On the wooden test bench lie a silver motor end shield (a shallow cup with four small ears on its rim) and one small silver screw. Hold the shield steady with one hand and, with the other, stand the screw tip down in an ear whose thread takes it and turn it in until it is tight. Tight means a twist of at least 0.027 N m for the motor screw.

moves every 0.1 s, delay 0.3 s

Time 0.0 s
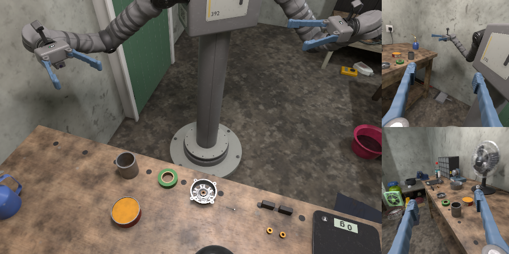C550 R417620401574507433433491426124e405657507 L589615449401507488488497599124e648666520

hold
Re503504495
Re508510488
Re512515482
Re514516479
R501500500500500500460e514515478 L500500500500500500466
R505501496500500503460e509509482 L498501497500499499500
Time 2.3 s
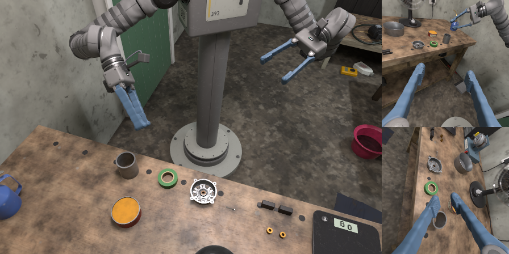C550 R469638362539566436495432427024e396631463 L564629414421541455446489584090e642662497

R528513478502493517500 L486511479502491495500
R532514476503491519500 L484512477503490495500
R537516473503490521500 L483514474503489494500
R542518469504489525500 L480517470504488493500
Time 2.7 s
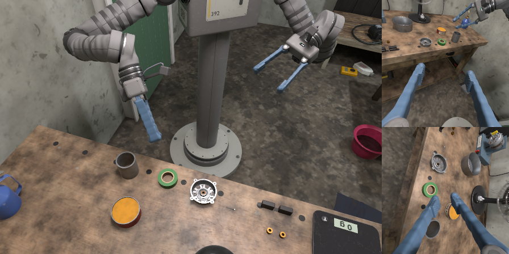C550 R477643355531574440514435426024e402625448 L559633407428547448438490578090e639661491

R548521466504487528500e564481441 L478521467504487493500e485488471
R551523465505486529500e568466444 L477524465504486493500e489482470
R549526465506486528500e570457451 L478526466504486493500e491479471
R547530466508486526500e576455458 L478528467503486493500e497470469
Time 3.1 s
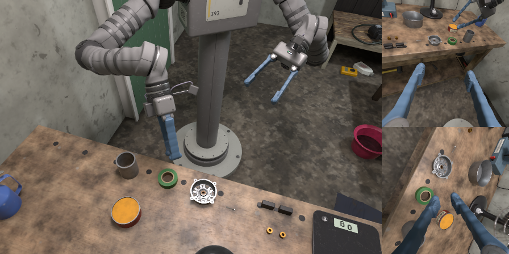C550 R492650343515584448542447426024e421623427 L552639396440555441427492567090e633658482

R545533467510485524500e583459466 L480529470503487493500e506456467
R542534469511486522500e591467476 L483527474502489494500e510447467
R538532471510487519500e595482486 L487524478502490495500e507447470
R532527476508489515500 L489520482502492497500e501456475
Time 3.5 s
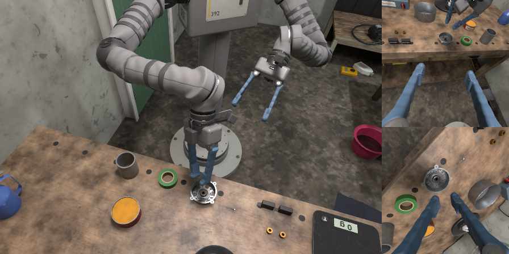C550 R510660331493591459569474433024e449607410 L543649384456562435416496553090e632647470

R525520483506492511500 L492515486501494498500e497467481
R515513491503495506500 L496509492e498481490
hold
hold
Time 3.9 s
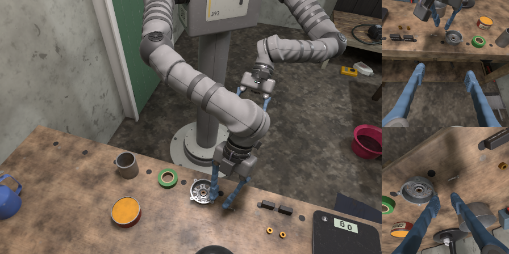C550 R521670321479592468581498442024e482603407 L538657377466565432410500544090e632631461

hold
hold
hold
R500503500
